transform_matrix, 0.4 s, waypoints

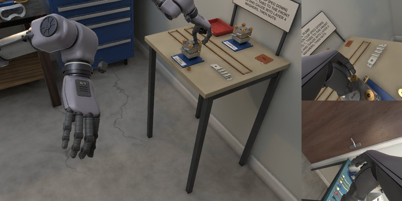R 338 -368 291, -13 -48 -87, 90 -42 10, 96, tips 15 -12 123, 26 105 124, 5 106 125, -16 106 122, -40 102 103. L 292 513 105, -1 -1 -100, -78 -62 1, 20, tips 15 -29 124, 22 -65 125, 5 -64 125, -11 -40 66, -27 -38 59. Base. Camera 700 -662 797, -37 65 -66, 86 52 3
right matrix: 0.406 0.905 -0.129 0.338 0.772 -0.415 -0.481 -0.368 -0.489 0.096 -0.867 0.291; gripper: 0.096; thumb: 0.015 -0.012 0.123; index: 0.026 0.105 0.124; middle: 0.005 0.106 0.125; ring: -0.016 0.106 0.122; little: -0.040 0.102 0.103
left matrix: 0.623 -0.782 -0.006 0.292 -0.782 -0.623 -0.007 0.513 0.002 0.009 -1.000 0.105; gripper: 0.020; thumb: 0.015 -0.029 0.124; index: 0.022 -0.065 0.125; middle: 0.005 -0.064 0.125; ring: -0.011 -0.040 0.066; little: -0.027 -0.038 0.059
base: 0.000 0.000 0.000

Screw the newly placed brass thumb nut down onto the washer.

right matrix: 0.406 0.905 -0.129 0.339 0.772 -0.415 -0.481 -0.368 -0.488 0.096 -0.867 0.292
left matrix: 0.999 0.050 0.003 0.294 0.050 -0.999 0.003 0.514 0.003 -0.003 -1.000 0.105; gripper: 0.021; ring: -0.012 -0.040 0.065
